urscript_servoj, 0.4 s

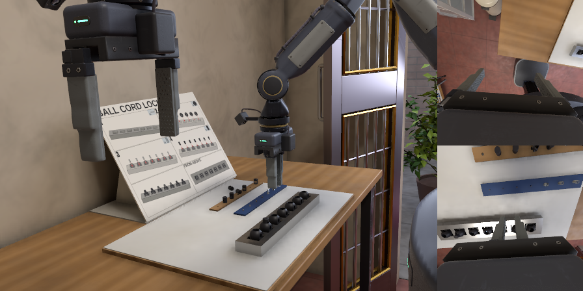R joints 2 38 -1 100 -28 45 23, 479 -227 81, 0 0 -100, -8 -100 0, 19. L joints -4 9 -14 92 -18 77 -6, 418 341 297, 0 0 -100, 0 -100 0, 110. Torso joints 507. Camera 151 675 369, 45 -87 -20, -89 -45 -5
servoj([0.0265, 0.6646, -0.0136, 1.7435, -0.4913, 0.7799, 0.4036]) # right
rq_move(210) # right
servoj([-0.0779, 0.1592, -0.2443, 1.6005, -0.3156, 1.3396, -0.0968]) # left
rq_move(0) # left
set_torso([0.507])

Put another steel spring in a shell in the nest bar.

servoj([0.2246, 0.7534, 0.0281, 1.4964, -0.4780, 0.8728, 0.1820]) # right
servoj([-0.0777, 0.1590, -0.2445, 1.6016, -0.3160, 1.3386, -0.0966]) # left
